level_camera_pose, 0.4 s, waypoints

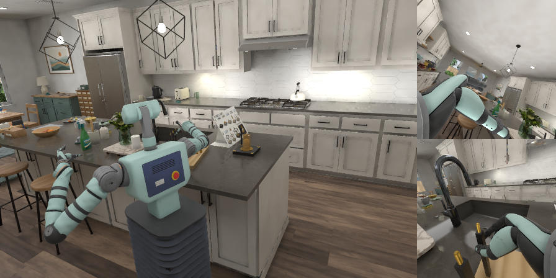R -306 637 2132, -76 61 21, 27 0 96, 7, tips 13 25 104, 13 52 105, 5 37 62. L -781 479 1383, 21 6 98, 88 42 -22, 81, tips 13 10 103, 18 -89 104, 3 -89 105. Base. Camera 786, -2 31 95, 100 6 0
R423659783424561521527500596007t500500500i500500500m500500500 L305620596521506598588542478081t500500500i500500500m500500500 B500500500

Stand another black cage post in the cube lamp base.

R423659783424561521527500596000t499504500i500494500
